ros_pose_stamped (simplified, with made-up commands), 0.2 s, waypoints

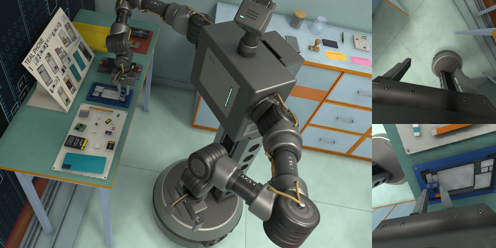R 338 -399 841, 1 1 -100, 82 -57 0, 28. L 407 335 1039, 0 0 -100, 0 -100 0, 110. Base. Camera 738 650 2011, -39 -50 -77, -88 46 15
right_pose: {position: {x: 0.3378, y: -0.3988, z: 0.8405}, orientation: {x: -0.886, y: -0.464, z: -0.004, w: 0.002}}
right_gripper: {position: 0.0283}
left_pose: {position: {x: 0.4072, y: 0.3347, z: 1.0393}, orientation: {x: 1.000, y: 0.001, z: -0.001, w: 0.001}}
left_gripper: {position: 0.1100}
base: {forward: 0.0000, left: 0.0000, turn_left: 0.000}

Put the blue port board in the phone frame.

right_pose: {position: {x: 0.3330, y: -0.4045, z: 0.8394}, orientation: {x: -0.885, y: -0.465, z: -0.002, w: -0.001}}
right_gripper: {position: 0.0230}
left_pose: {position: {x: 0.4077, y: 0.3352, z: 1.0392}, orientation: {x: 1.000, y: 0.001, z: 0.000, w: 0.001}}
base: {forward: 0.0002, left: 0.0000, turn_left: 0.000}
